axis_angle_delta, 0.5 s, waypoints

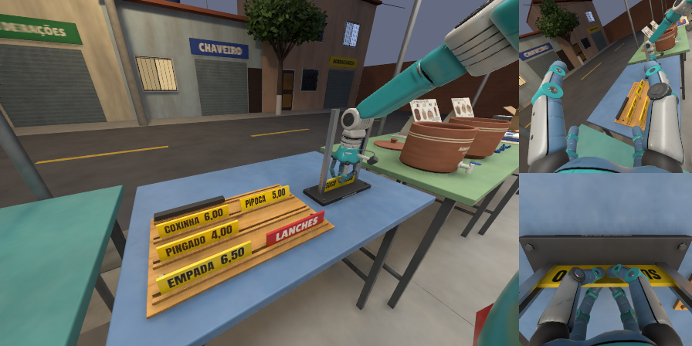R 430 -636 43, 4 1 -100, 80 60 4, 10, tips 0 -11 123, 11 0 123, 0 13 124, -13 0 123. L 414 177 395, 46 -88 -7, -82 -46 33, 126, tips 0 73 123, 73 0 123, 0 -73 123, -73 0 123. Base. Head -37 25. Camera 150 -54 337, 73 -54 -43, -60 -80 0

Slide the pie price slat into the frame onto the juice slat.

right position: -0.1 0.0 0.3; rotation: 0.32 0.95 0.07 0.1; gripper: 4.3; thumb: 0.0 -1.7 0.0; index: 1.7 0.0 0.0; middle: 0.0 1.5 0.0; ring: -1.6 0.0 0.0
left position: 0.0 0.0 0.0; rotation: 0.13 0.99 0.01 0.1
base: 0.0 0.0 0.0
head: 0.1 0.0
